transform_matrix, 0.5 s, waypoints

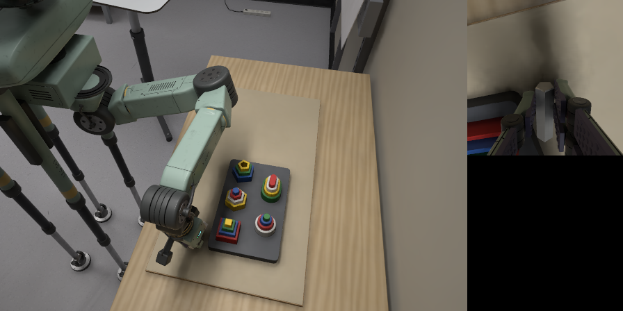R 570 -299 53, 6 19 -98, -96 27 -1, 18. Base. Camera 724 -617 820, -10 61 -79, 98 17 0
matrix: -0.265 -0.962 0.061 0.570 -0.943 0.272 0.194 -0.299 -0.203 -0.006 -0.979 0.053; gripper: 0.018
base: 0.000 0.000 0.000

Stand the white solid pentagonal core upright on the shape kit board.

matrix: -0.111 -0.994 0.022 0.583 -0.974 0.113 0.196 -0.261 -0.198 0.001 -0.980 0.126; gripper: 0.010
